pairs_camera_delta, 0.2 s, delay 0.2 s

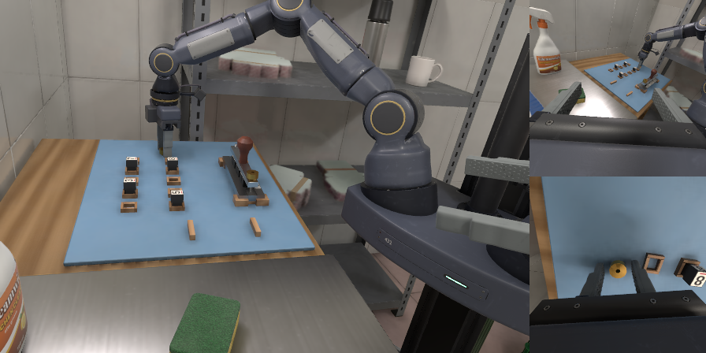R -258 -71 1004, -12 90 42, 48 42 -77, 42. L 202 14 391, -81 -17 57, 58 -42 70, 110. Base. Camera 416, 12 -90 -42

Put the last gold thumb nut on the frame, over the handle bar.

R: position x=+0 y=-1 z=-1 grip=-23 | base forward=+0 left=+0 turn_left=+0.0
